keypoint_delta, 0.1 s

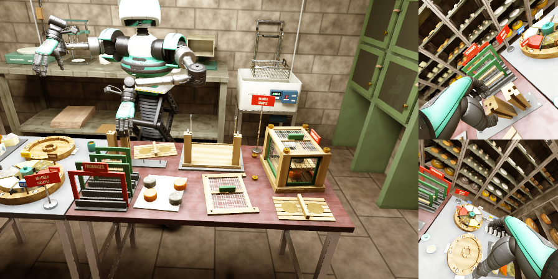R -708 355 1296, 0 100 0, -28 0 -96, 96, tips 15 -12 123, 21 106 124, 4 106 125, -13 107 122, -28 104 102. L -374 593 1165, 0 100 0, 6 0 100, 45, tips 15 -16 124, 21 -77 125, 4 -77 125, -12 -77 122, -28 -80 109. Base. Camera 766, 2 47 88, 100 -3 0

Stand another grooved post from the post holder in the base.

R500500500 L500527500499501493500501506t500496500i500504500m500504500r500505500l500504500 B500500500
